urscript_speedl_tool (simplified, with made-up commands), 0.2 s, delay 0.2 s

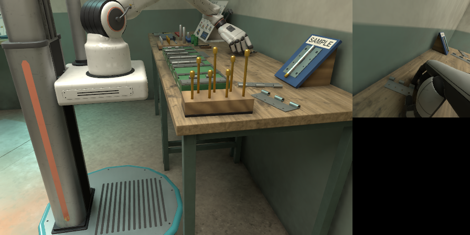R 367 299 1424, 37 91 18, 49 -3 -87, 26, tips 24 34 154, 23 100 156, 9 62 105, -14 57 94, -31 56 84. Base. Camera 1118, -1 43 90, 100 2 0

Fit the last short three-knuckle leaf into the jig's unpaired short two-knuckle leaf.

speedl(in_tool([0.005, -0.002, -0.006, 0.00, 0.00, 0.00]), a=5)
rq_move(211)
set_thumb([-0.001, 0.027, -0.001])
set_index([-0.001, -0.017, 0.001])
set_middle([0.000, 0.000, 0.000])
set_ring([0.000, 0.000, 0.000])
set_little([0.000, 0.000, 0.000])
set_base([0.000, 0.000, 0.00])
